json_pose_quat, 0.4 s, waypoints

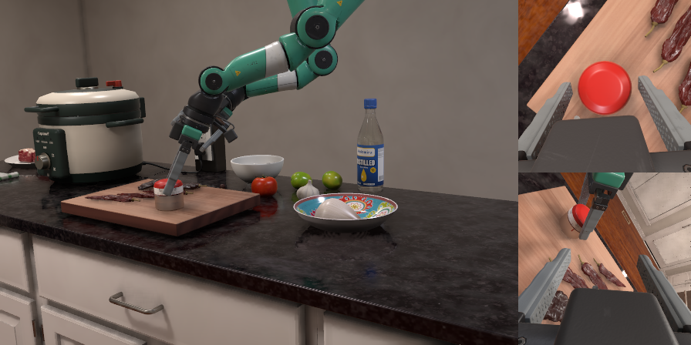R 327 -183 176, 86 33 -39, 51 -50 69, 80. L 448 -87 86, 37 -24 -90, -54 -84 0, 80. Base. Camera 1056 982 352, -61 -76 -20, -77 63 -4
{"right": {"position": [0.327, -0.183, 0.176], "rotation": [0.132, 0.682, 0.480, 0.536], "gripper": 0.080}, "left": {"position": [0.448, -0.087, 0.086], "rotation": [0.064, 0.935, -0.272, 0.217], "gripper": 0.080}, "base": [0.000, 0.000, 0.000]}

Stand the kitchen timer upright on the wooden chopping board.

{"right": {"position": [0.328, -0.184, 0.176]}, "left": {"position": [0.445, -0.085, 0.100], "rotation": [0.079, 0.922, -0.269, 0.267]}}
